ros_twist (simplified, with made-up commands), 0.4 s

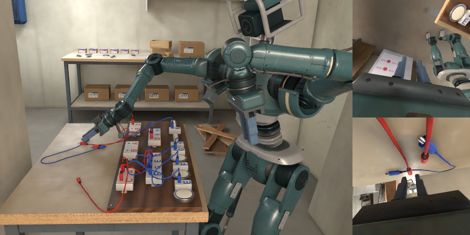R 574 -454 896, 71 -37 -61, 45 89 -1, 22. L 413 333 1142, -24 11 -97, -39 -92 -1, 26. Base. Camera 976 848 1432, -53 -79 -31, -84 55 3

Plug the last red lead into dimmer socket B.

right_twist: {linear: {x: 0.000, y: -0.007, z: -0.037}, angular: {x: 0.00, y: 0.00, z: -0.09}}
right_gripper: {position: 0.018}
left_twist: {linear: {x: 0.000, y: 0.000, z: 0.000}, angular: {x: 0.00, y: 0.00, z: 0.00}}
left_gripper: {position: 0.026}
cmd_vel: {linear: {x: 0.000, y: 0.000}, angular: {z: 0.000}}
